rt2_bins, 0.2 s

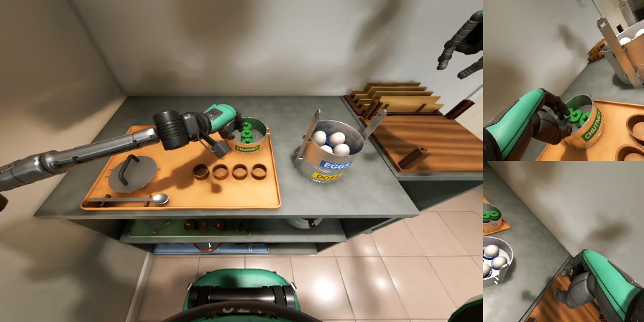R 523 -453 1098, -1 0 -100, 97 26 -1, 15, tips 15 26 125, 15 68 126, 6 43 74, -10 40 66, -22 39 60. L 538 20 904, 37 -26 -89, -72 52 -45, 15, tips 15 -32 125, 24 -62 126, 6 -62 125, -10 -41 66, -22 -39 59. Base. Head 0 42. Camera 157 0 1243, 62 0 -79, 0 -100 0

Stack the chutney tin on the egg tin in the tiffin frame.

0 128 128 128 128 128 128 217 128 128 128 128 128 128 128 128 128 128 128 128 128 128 128 128 128 127 128 128 128 215 128 128 128 128 128 128 128 128 128 128 128 128 128 128 128 128 128 128 128 128
